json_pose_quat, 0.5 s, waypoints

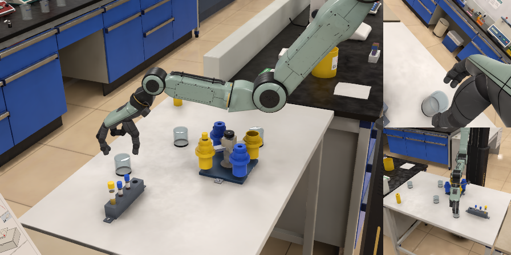R 606 466 919, 0 0 -100, 77 64 0, 74, tips 19 10 149, 31 102 150, 8 103 150, -13 48 80. Base. Camera -667 1249 1755, 68 -58 -46, -66 -75 -3
{"arm": {"position": [0.606, 0.466, 0.919], "rotation": [0.000, -0.422, -0.907, 0.000], "gripper": 0.074, "thumb": [0.019, 0.010, 0.149], "index": [0.031, 0.102, 0.150], "middle": [0.008, 0.103, 0.150], "ring": [-0.013, 0.048, 0.080]}, "base": [0.000, 0.000, 0.000]}

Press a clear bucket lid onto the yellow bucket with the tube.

{"arm": {"position": [0.605, 0.464, 0.878], "gripper": 0.045, "thumb": [0.020, 0.024, 0.149], "index": [0.031, 0.085, 0.150], "middle": [0.008, 0.085, 0.150], "ring": [-0.013, 0.048, 0.079]}}
